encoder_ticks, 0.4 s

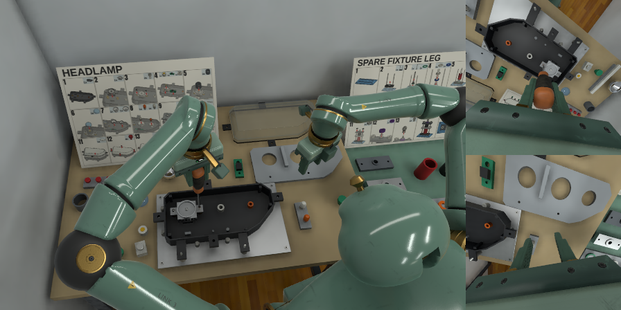R joints 135 29 -102 109 -98 101 -151, 478 -97 129, 1 0 -100, 27 -96 0, 44. L joints 148 42 -110 103 -97 113 -156, 502 210 201, 0 1 -100, -9 100 1, 29. Torso joints 170. Base. Camera 89 314 902, 52 -24 -82, -37 -93 4
3584,2382,882,3289,930,3199,331,44,3734,2531,793,3219,945,3336,269,29,170,0,0,2048

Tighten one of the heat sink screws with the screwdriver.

3584,2381,882,3288,930,3199,330,45,3733,2532,789,3219,945,3332,192,0,170,0,0,2048
